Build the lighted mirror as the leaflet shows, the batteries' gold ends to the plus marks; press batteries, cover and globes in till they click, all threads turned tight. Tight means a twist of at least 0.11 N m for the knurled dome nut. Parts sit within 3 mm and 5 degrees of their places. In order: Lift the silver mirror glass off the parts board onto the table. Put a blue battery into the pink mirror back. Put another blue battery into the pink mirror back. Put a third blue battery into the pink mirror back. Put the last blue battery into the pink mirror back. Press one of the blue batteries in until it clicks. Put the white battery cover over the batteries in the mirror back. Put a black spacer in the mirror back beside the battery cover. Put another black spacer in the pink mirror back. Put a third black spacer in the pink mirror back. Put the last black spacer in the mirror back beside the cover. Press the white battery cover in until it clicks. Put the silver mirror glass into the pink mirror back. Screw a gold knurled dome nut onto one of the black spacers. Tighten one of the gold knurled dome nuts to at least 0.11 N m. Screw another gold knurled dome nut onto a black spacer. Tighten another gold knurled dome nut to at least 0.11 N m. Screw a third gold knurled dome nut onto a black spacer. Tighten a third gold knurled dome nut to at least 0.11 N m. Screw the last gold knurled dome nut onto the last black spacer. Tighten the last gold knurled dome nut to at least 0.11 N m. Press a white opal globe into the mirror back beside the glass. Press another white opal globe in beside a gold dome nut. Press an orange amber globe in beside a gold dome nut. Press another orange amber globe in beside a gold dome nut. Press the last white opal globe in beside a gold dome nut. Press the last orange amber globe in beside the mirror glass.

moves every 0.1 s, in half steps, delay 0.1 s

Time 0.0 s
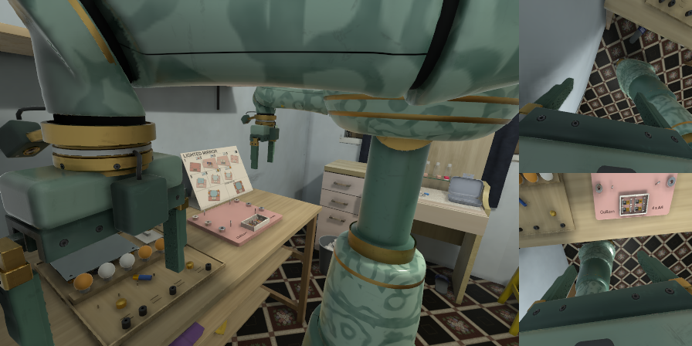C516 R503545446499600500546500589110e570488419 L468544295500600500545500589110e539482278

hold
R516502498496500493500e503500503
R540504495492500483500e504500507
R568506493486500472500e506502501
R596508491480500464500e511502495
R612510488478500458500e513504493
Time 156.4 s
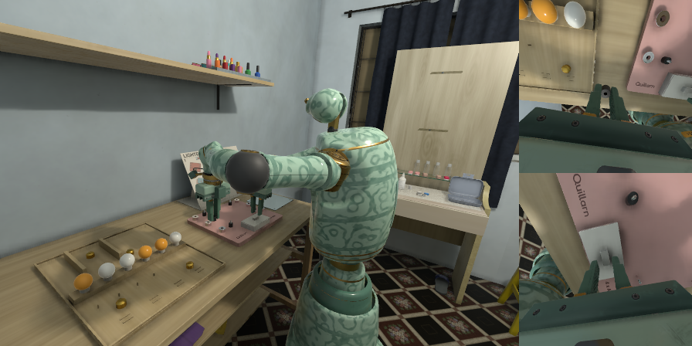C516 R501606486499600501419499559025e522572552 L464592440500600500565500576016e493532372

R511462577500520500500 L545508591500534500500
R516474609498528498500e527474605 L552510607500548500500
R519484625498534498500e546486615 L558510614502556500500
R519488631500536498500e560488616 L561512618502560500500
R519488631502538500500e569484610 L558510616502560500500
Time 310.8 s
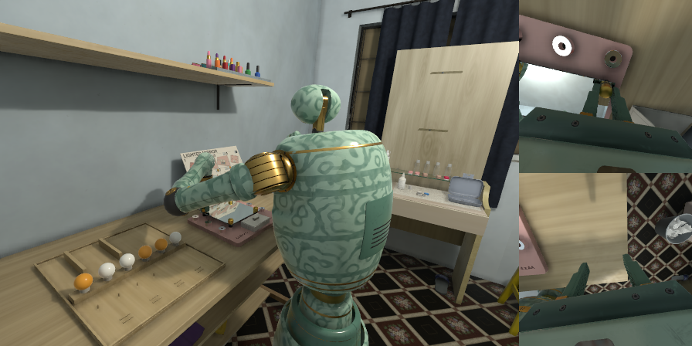C516 R548592565500600500548500588062e617555561 L442613502499600501425498566022e437576431

L500500498500534500500e534548513
hold
hold
hold
L500500498500476500510
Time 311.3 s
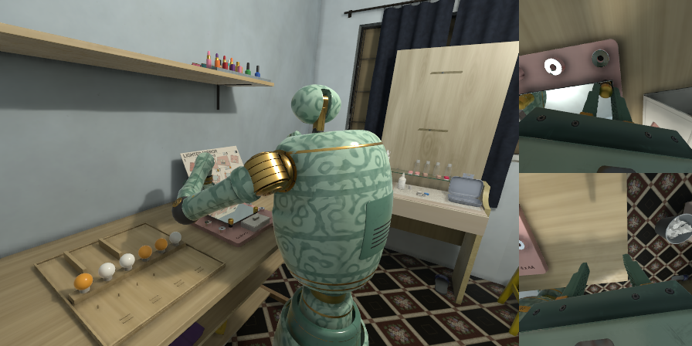C516 R548591565500600500548500588062e617555561 L442613502499600501449498586022e442583433

L498498498500450500509
L498498498502422500500e489486494
L500498498502400500500
L502498500502390500500
L502498500502386500500
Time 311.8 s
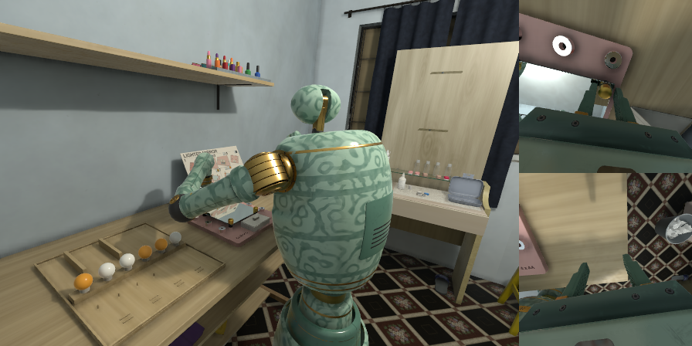C516 R548591565500600500548500588062e617555561 L442613502498600501412498548031e440580432

L502498500502386500500e487478497
L500498498502386498500
L500500500502388498500
L500498500502388500500
L502498500500386500500
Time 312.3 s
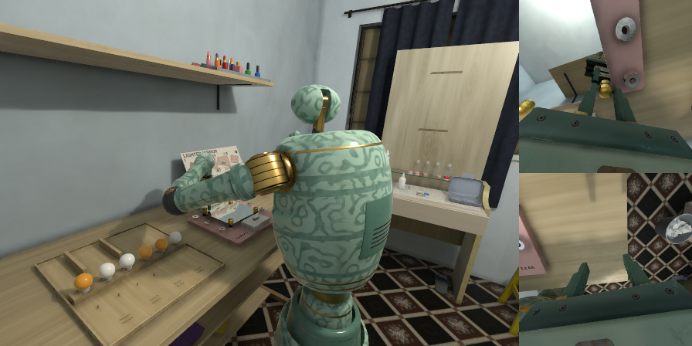C516 R548592565500600500548500588062e617555562 L442613502499600501409499458031e436574430

L502498498500386498500e491482498
L500498498502386498500
L500500500502386500500
L500498500502388500500
L500498500502388500500
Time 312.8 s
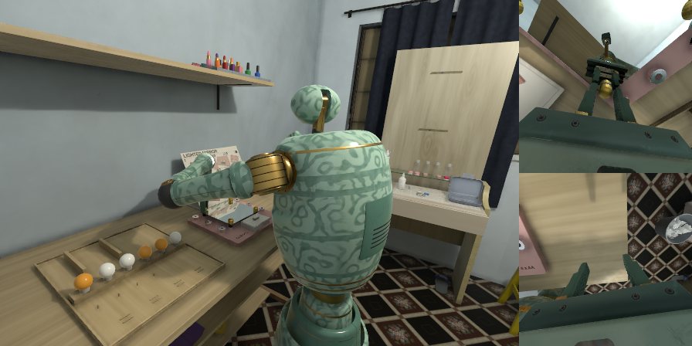C516 R548592565500600500548500588062e617555562 L442613502498600501491501400031e433568430

L500498498502388498500
L500500498500386498500
L502500500500386498500
L502498500502386500500e496486501
L502498500502388500500
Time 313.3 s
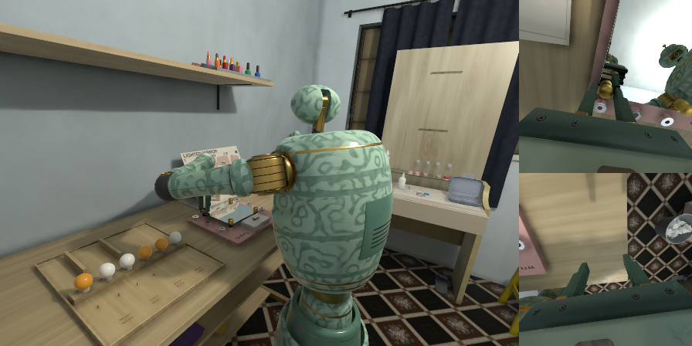C516 R548591565500600500548500588062e617555562 L442613502498600501582502442031e431562430

L502498500502388498500
L500498500502388498500
L500498498500388498500
L502500498500388498500
L500498500502386500500
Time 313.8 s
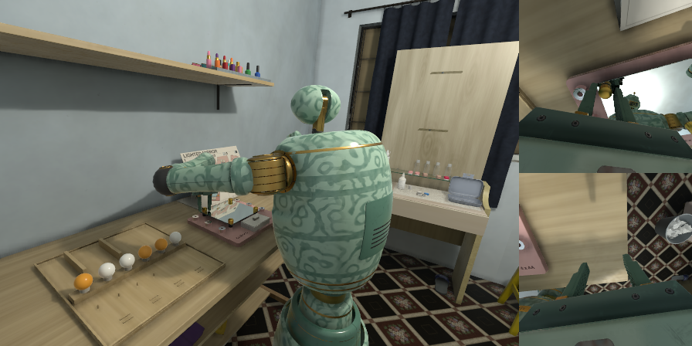C516 R548591565500600500548500588062e617555562 L442613502499600501587501550031e430557430

L500498500502388500500
L502498498502390500493
L502500498500408500500
L500500500500436500493
L500498500500488500500
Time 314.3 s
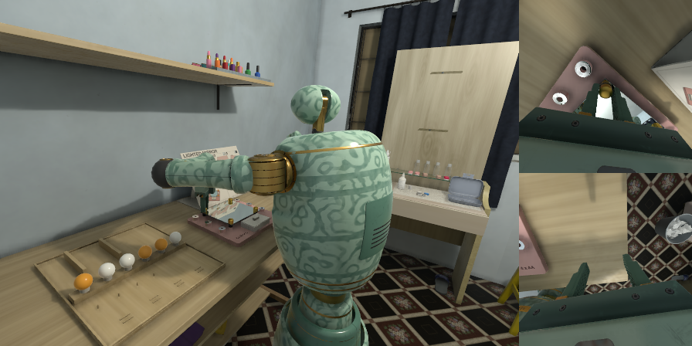C516 R548591565500600500548500588062e617555562 L442613502498600501507499600024e429551430

L500498500500536500500
L500498500500578500500
L500498500500602500493
L500498500500612500500e503528497
L500498500498614500500
